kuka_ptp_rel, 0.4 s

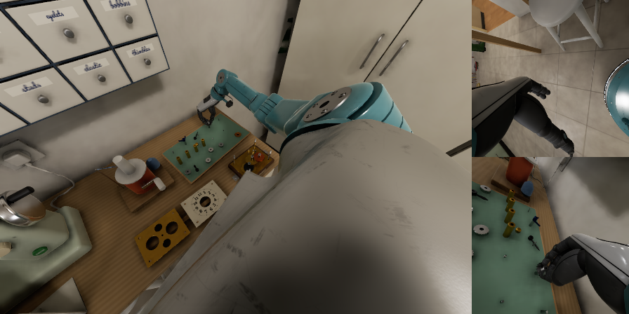R joints 41 40 -6 50 69 -72 -66, 543 -465 815, 0 0 -100, 77 64 0, 5, tips 15 36 124, 24 58 125, 6 53 125. L joints -17 37 -34 102 7 -83 80, 103 306 611, -63 -10 -77, -52 -68 51, 96, tips 15 12 123, 21 -106 124, 4 -106 125. Torso joints 318. Base. Camera 104 -59 1361, 31 -46 -83, -83 -56 0

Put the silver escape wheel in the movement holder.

R: GRIP(0.0)
R: SET_thumb({thumb_x 0.7, thumb_y 5.9, thumb_z -2.1})
R: SET_index({index_x -1.1, index_y -3.3, index_z -1.0})
R: SET_middle({middle_x 0.0, middle_y -0.1, middle_z -0.5})
